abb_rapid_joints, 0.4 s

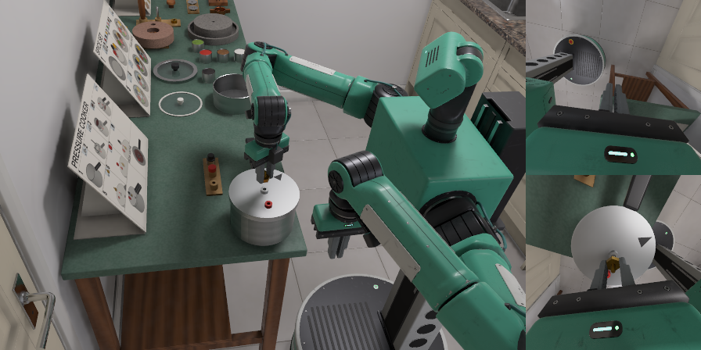R joints 96 33 -78 120 -77 101 -33, 442 -91 1040, -1 0 -100, -85 -53 1, 22. L joints 142 60 -107 131 -52 96 -18, 354 250 1143, -1 0 -100, 100 4 -1, 5. Torso joints 576. Camera 622 800 1874, -14 -72 -68, -99 14 6
T_ROB_R: MoveAbsJ [96.3,33.3,-78.0,120.4,-77.2,100.8,-33.1], vmax, fine, tool0;
T_ROB_R: g_MoveTo 22.4;
T_ROB_L: MoveAbsJ [142.0,60.2,-106.5,131.3,-51.7,95.9,-18.1], vmax, fine, tool0;
T_ROB_L: g_MoveTo 4.6;
Set_torso [575.9];

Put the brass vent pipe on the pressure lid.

T_ROB_R: MoveAbsJ [94.2,33.2,-79.3,121.3,-79.8,99.5,-33.6], vmax, fine, tool0;
T_ROB_R: g_MoveTo 18.1;
T_ROB_L: g_MoveTo 7.3;
